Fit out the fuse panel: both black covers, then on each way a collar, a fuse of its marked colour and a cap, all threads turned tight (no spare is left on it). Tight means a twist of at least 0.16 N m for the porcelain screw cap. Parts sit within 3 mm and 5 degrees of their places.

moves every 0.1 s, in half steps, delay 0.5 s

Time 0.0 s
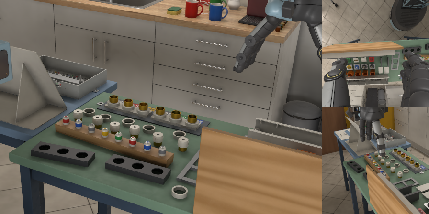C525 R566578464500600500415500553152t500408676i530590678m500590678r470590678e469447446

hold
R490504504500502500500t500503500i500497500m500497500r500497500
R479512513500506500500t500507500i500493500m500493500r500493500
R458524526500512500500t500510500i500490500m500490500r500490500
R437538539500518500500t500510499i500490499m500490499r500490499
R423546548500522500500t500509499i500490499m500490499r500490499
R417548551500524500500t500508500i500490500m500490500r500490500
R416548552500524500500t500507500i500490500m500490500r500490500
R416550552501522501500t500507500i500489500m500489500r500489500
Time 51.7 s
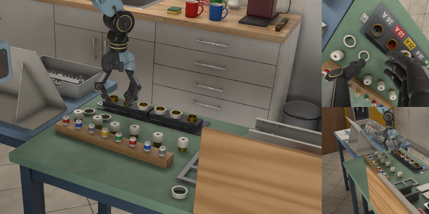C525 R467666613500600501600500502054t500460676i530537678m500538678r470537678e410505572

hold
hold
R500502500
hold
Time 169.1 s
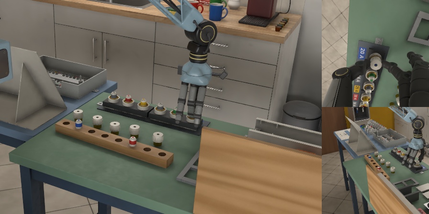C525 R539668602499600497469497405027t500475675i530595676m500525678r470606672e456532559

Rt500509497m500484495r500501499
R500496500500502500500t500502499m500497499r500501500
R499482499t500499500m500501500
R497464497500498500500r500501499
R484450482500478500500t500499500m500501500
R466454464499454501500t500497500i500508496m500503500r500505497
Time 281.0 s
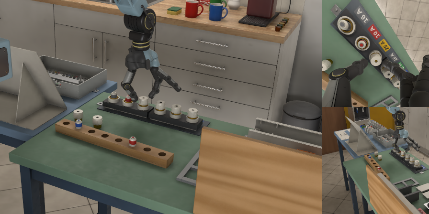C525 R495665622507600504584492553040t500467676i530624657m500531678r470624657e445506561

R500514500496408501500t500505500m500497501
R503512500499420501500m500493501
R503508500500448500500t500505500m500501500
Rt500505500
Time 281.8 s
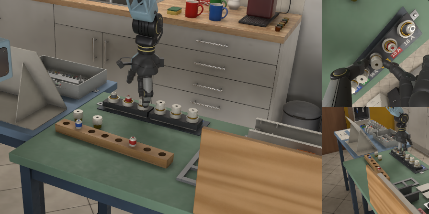C525 R496668622499600505469495595035t500472676i530624657m500531679r470624657e466513548

R500500500500510500500t500515495i500492506m500473491r500493506
R499498499500524500500t500514495i500492506r500492506
R499498499500534500500i500492506r500492506
R499498499500538500500i500492505r500492506
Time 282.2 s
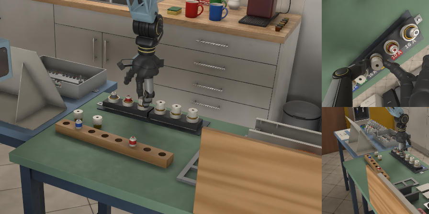C525 R495669622499600505469495595031t500475675i530624658m500530678r470624657e467513548

R499498499500538500500i500492505r500492505
R499498499500536500500i500492505r500492505
R499498499500536500500i500492505r500492505
R501500499500538500500i500492505r500492505
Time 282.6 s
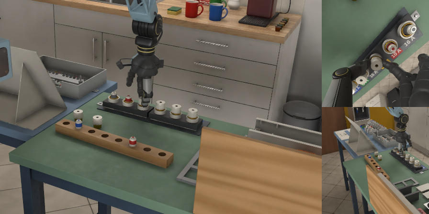C525 R495669622499600505483495598028t500477675i530614665m500528677r470615665e465512549

R501498499500538500500i500491504r500492504
R501498499500538500500
R499500499500530500500i500495502r500495502
R499498499500522500500
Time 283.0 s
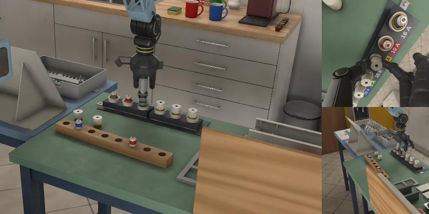C525 R495669623500600505509495599027t500477675i530604671m500527677r470605671e461511552

R499498499500516500500
R499498499500514500500
R500498500500496500500
hold
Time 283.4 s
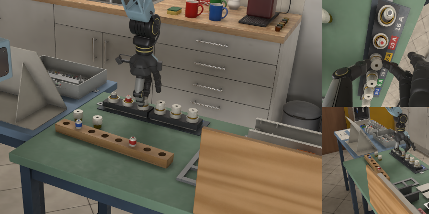C525 R495669623502600505534495594027t500477675i530595675m500527677r470597675e457511554

hold
hold
hold
R501500499500502500500t500509497m500484495
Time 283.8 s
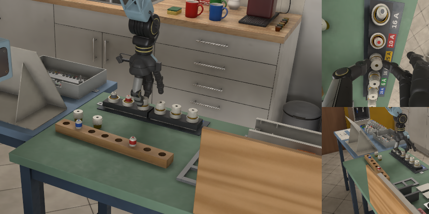C525 R495669623502600505539495592027t500477675i530594676m500527677r470596676e456511555

R501496499t500502499m500496499
R499480499t500499500m500501500
R496464496500498500500
R471456481501486499500t500499500
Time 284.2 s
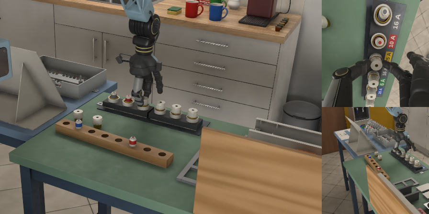C525 R495669623502600505537495593027t500477675i530594676m500527677r470596676e457511555

R443466458501474499500t500498500i500502499m500501500r500502499
R420482445501464499500t500491500i500514492m500505500r500515492
R411494439500458500500t500490501i500520489m500506501r500520489
R407500435501456501500i500518490m500504500r500519488
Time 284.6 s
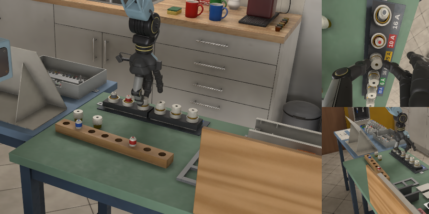C525 R495665623502600505537495593029t500476675i530594676m500528678r470596676e456507554

R407502435501456501500i500513492m500501500r500513490
R411504436500458500500i500511491r500505495
R420510445500462500500i500509493r500510491
R440520461499474501500t500499500
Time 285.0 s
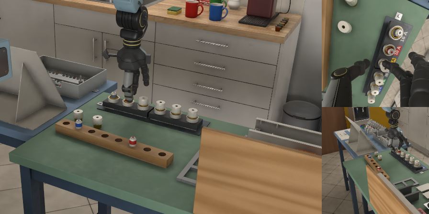C525 R480661612502600507514493599039t500470675i530606670m500532678r470608669e453494550

R467524476499484501500
R486520489r500505496
R493512496r500505496
hold
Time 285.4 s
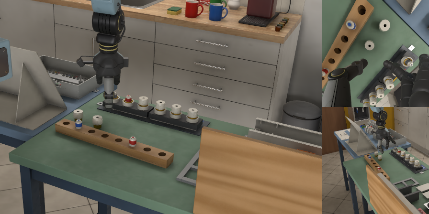C525 R459662598499600508480492598044t500466676i530623658m500533678r470618663e449486549

R500502500r500501499
Rr500501499
hold
R500500500500498500500
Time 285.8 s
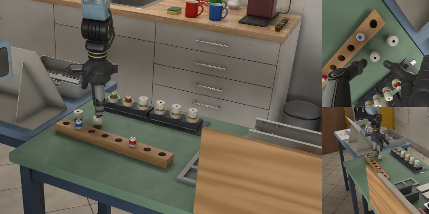C525 R456666596499600508476492597044t500465676i530624657m500533678r470624658e448488550

hold
hold
R501510501
R501522501
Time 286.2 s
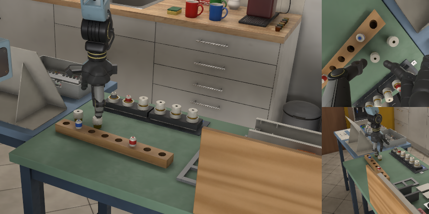C525 R456666596498600508476492597044t500465676i530624657m500533678r470623658e449488551

R501530501
R503528503
R501524501
R500522500
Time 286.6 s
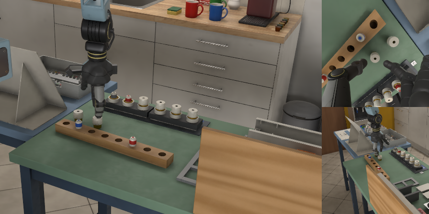C525 R456666596498600508475492597044t500465676i530624657m500533678r470623658e449489551

R500520500
R500518500t500501500m500499500
Rt500505500m500495500
R500504500t500508500m500492500
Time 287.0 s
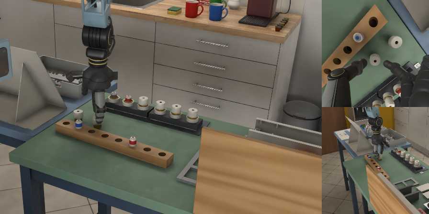C525 R456672597498600507475492597044t500465676i530624657m500533678r470623658e450494553

R500500500500502500500t500511500m500490500
Rt500502500m500497500r500501499
Rt500505499i500498502m500493498r500499501
Rt500508497i500494505m500486495r500495504
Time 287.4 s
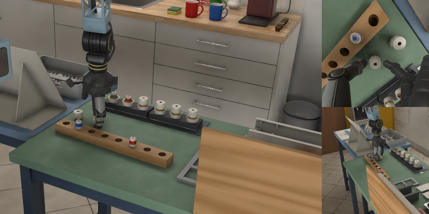C525 R456676597498600508475492597042t500466676i530624657m500532678r470623658e450498554

R500496500t500511496i500492507m500483494r500492507
R500480500i500492506m500485495r500491507
R501458501t500511497i500492506m500484495r500492506
R509432508500502500500i500492506r500492506
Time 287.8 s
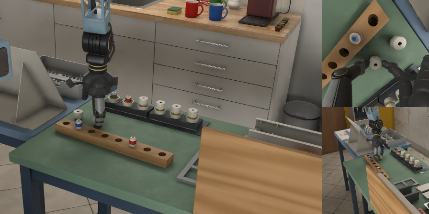C525 R456676597498600507476492597030t500472676i530624657m500526678r470623659e450498554

R519414524500504500500i500492505r500493505
R536422549501508501500i500492505r500495503
R553444571500512503500r500499501
R565472585499516501500i500494503
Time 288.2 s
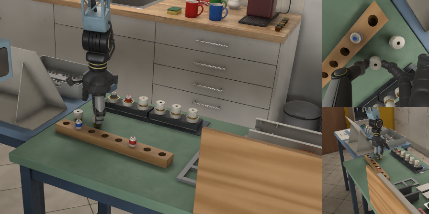C525 R457672597498600508476492597027t500473675i530614665m500524677r470613667e449494553

R566490592500516500500i500494503r500498501
R564498590500516500500i500495503r500499501
R561500581500514500500i500495502
R548506560501510499500i500496502r500499501
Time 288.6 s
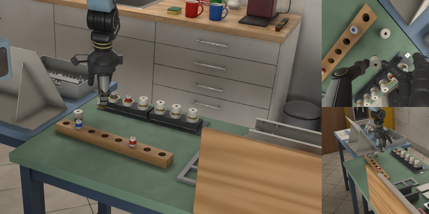C525 R465656608498600508483492598027t500474675i530605671m500524677r470607671e451486547

R529514539501506499500r500500499
R514514520501504499500i500497501r500501499
R507510507
hold
